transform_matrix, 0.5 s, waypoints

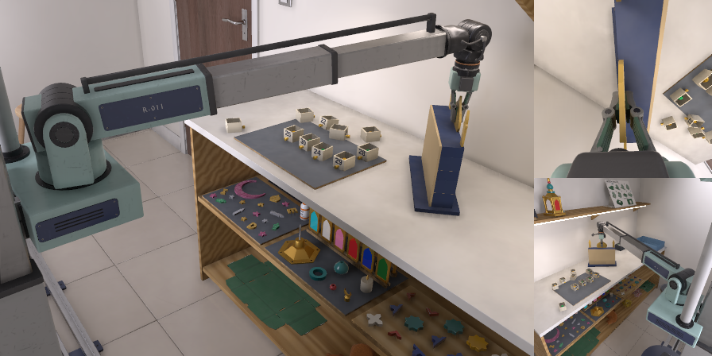R 1032 -294 227, 0 0 -100, -68 73 0, 6. Base. Camera -218 -1088 801, 52 70 -49, 81 -59 1
matrix: -0.729 -0.684 0.002 1.032 -0.684 0.729 -0.003 -0.294 0.001 -0.004 -1.000 0.227; gripper: 0.006
base: 0.000 0.000 0.000

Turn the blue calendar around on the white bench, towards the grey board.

matrix: -0.647 -0.762 0.000 1.033 -0.762 0.647 -0.002 -0.288 0.002 -0.001 -1.000 0.245; gripper: 0.000
